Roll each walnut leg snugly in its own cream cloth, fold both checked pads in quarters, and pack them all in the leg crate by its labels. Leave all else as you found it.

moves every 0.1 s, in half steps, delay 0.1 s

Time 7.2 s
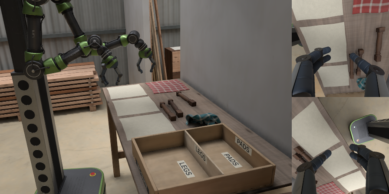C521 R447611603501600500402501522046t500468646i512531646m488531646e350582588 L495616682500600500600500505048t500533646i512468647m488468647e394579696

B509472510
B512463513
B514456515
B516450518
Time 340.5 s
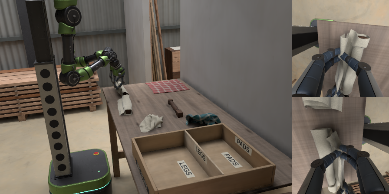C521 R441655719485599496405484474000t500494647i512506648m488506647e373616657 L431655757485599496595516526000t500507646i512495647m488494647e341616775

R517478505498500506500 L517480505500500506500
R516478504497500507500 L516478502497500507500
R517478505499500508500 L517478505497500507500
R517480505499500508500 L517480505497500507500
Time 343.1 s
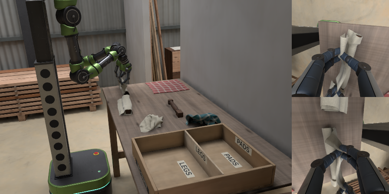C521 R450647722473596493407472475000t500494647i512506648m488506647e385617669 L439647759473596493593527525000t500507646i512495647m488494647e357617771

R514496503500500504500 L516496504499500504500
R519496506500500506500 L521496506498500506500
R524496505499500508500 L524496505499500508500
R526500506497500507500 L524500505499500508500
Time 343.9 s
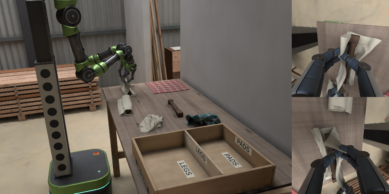C521 R457648724466594491410465475000t500494647i512506648m488506647e393616674 L446648761466594491590535524000t500507646i512495647m488494647e367616770

R521518506500500506500 L521520506498500506500
R521520506497500507500 L519520506499500508500
R519520506497500507500 L519518506499500508500
R519520506497500507500 L519520506499500508500
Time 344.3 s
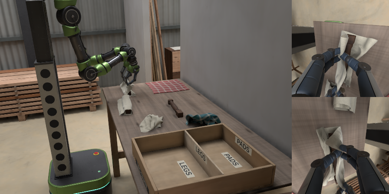C521 R460651725462592490411460476000t500494647i512506648m488506647e397615677 L450651762462592490589540524000t500507646i512495647m488494647e372615770

R517522505499500508500 L518520503497500507500
R516522504498500510500 L516522504496500509500
R514522503498500510500 L516522504496500509500
R512522503496500509500 L514522503498500510500
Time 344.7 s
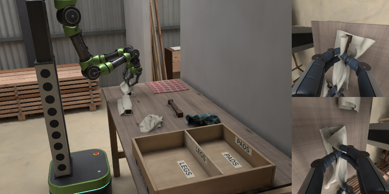C521 R463655726457589489414455476000t500494647i512506648m488506647e402613679 L453655763457589488586545523000t500507646i512495647m488494647e377614770

R510518502497500507500 L510518502499500508500
R508514501498500506500 L506514500498500506500
R504510501 L504510501499500504500
R502506501499500502500
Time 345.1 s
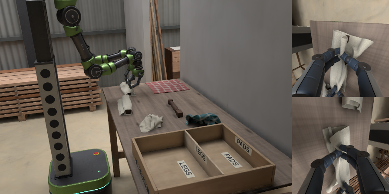C521 R465658726453587487416451477000t500494647i512506648m488506647e405612681 L455658763452587487584549523000t500507646i512495647m488494647e381612770

hold
L498500499
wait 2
R500500500499500502500 L500500500499500502500
R504500501 L504502501
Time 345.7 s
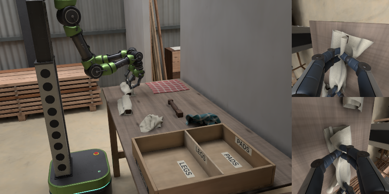C521 R466658726452587487416450477000t500494647i512506648m488506647e406612682 L456659763452587487584550523000t500507646i512495647m488494647e382612771

R506502502500500504500 L507502503499500504500
R508502501 L508504501499500504500
R508504501500500504500 L508502501499500504500
R508502501 L506502500
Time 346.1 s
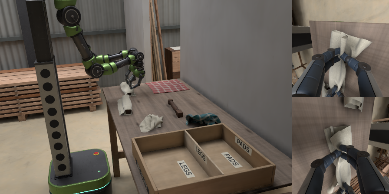C521 R467659726450586487417449477000t500494647i512506648m488506647e408611683 L457659764450586486583551522000t500507646i512495647m488494647e384612771

R504502501499500502500 L504500501501500503500
hold
hold
L498500499500500500500
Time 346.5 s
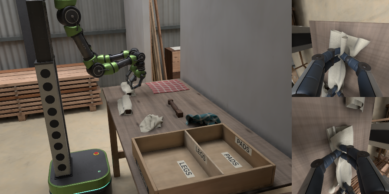C521 R468660727449585486418447477000t500494647i512506648m488506647e409611683 L458659764449585486582553522000t500507646i512495647m488494647e386611771

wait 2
Rt500508496i500495497m500495497 Lt500493496i500505497m500505497
Rt500499498i500502499m500502499 Lt500501498i500497498m500498498
Rt500489499i500510499m500510499 Lt500510499i500489499m500490499
Rt500486500i500512500m500512500 Lt500513500i500486500m500487500
R498498499t500487500i500511500m500511500
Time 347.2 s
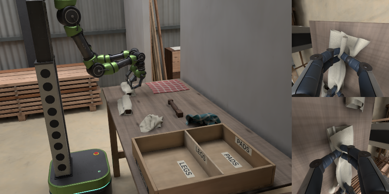C521 R468660727449585486418447477000t500492645i512509647m488509646e409611683 L458660764449585486582553522000t500509645i512492646m488492646e386611771

Rt500494500i500506500m500506500
hold
hold
hold
hold
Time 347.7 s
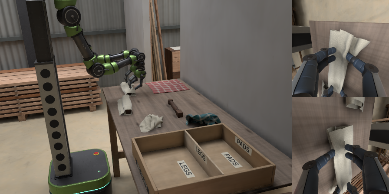C521 R468659727449585486418447477022t500480646i512519647m488519646e409611683 L458660764449585486582553522022t500520645i512481646m488481647e386611771

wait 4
R500502500 L498500499501500498500
R500504500501500496500 L500504500501500496500
R501508503500500494500 L500508500500500494500
R501510503502500490500 L502510501501500492500
R501510503503500488500 L504510501503500488500
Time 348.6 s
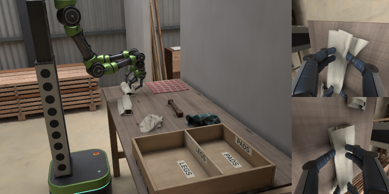C521 R468660727451586487417449477022t500480646i512519647m488519646e409611683 L458661764451586487583551522022t500520645i512481646m488481647e385611771

R503510503503500486500 L506510502503500486500
R505508504504500484500 L506510500504500484500
R506508507505500483500 L506508500505500483500
R506506507505500483500 L507506503505500483500
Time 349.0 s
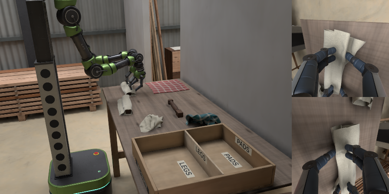C521 R469662728458590488413456476022t500480646i512519647m488519646e406612682 L459663764457590488587544523022t500520645i512481646m488481647e382612771

R506506507505500483500 L507504503506500481500
R509504506505500483500 L509504504506500481500
R509504506505500483500 L508504501505500483500
R507504503505500483500 L510504502505500483500
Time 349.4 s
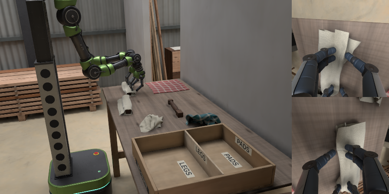C521 R471664729467594491409466475022t500480646i512519647m488519646e403613680 L461664765467594491591534525022t500520645i512481647m488481647e378613770

R509504504506500481500 L508506501505500483500
R510504502506500481500 L507506503505500483500
R510504502505500483500 L509504504505500483500
R512502503505500483500 L512502503505500483500
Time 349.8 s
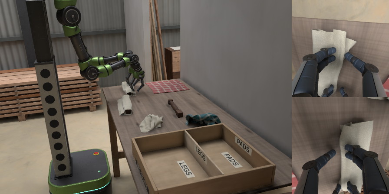C521 R473665730477597494406476474022t500480646i512519647m488519646e400614678 L463665765477597494594524525022t500520645i512481647m488481647e374614770

R514502503505500483500 L514502503506500481500
R521502506505500483500 L524500505506500481500
R527500509505500483500 L527498507505500483500
R523494507503500486500 L523492507503500488500
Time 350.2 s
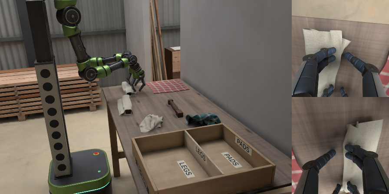C521 R476665731487599497404486474022t500480646i512519647m488519646e397615677 L467665766487599497596513526022t500520645i512481647m488481647e371615770

R516486504 L515486506501500492500
R508478501 L506480502
R502474501 L502474501
R500474500 L498474499
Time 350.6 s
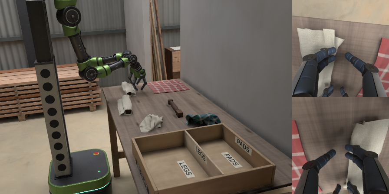C521 R479663731491600498404491474022t500480646i512519647m488519646e397615677 L470663767492600498596509526022t500520645i512481647m488481647e371615771

R498478499 L498478499
R498486499
hold
hold
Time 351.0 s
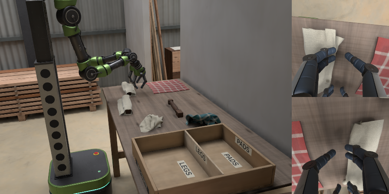C521 R479660731492600498404491474022t500480646i512519647m488519646e398615677 L470660767492600498596509526022t500520645i512481647m488481647e372615770

L498498499
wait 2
R495494502502500501500t500492500i500508500m500508500 L496494499t500509500i500492500m500491500
R490490504t500489500i500511500m500511500 L493490497498500499500t500511500i500489500m500489500
R482484508506500502500 L485482494494500500500
R476480512507500503500 L480478492491500501500
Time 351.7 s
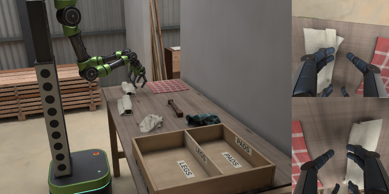C521 R479659732491600498404491474034t500474646i512525647m488525646e398615677 L469659767492600497596509526035t500527645i512475647m488475647e372615770

R470480511507500503500 L473480491491500501500
R467482508507500505500 L470484490491500501500
R464490505507500505500 L468490489493500501500
R462494502505500504500 L466494488
